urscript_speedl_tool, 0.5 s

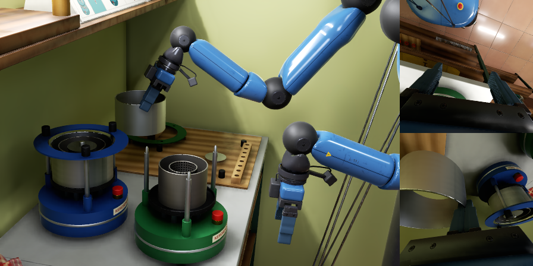R -139 465 1404, -47 87 -13, 27 -1 -96, 4. L 225 619 1022, -6 100 0, -8 0 -100, 94. Base. Camera 719, 2 36 93, 100 -5 0

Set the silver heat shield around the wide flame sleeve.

speedl(in_tool([-0.092, 0.175, -0.127, 0.02, 0.00, 0.03]), a=5) # right
rq_move(254) # right
speedl(in_tool([0.000, 0.000, 0.000, 0.00, 0.00, 0.00]), a=5) # left
rq_move(0) # left
set_base([0.000, 0.000, 0.000])
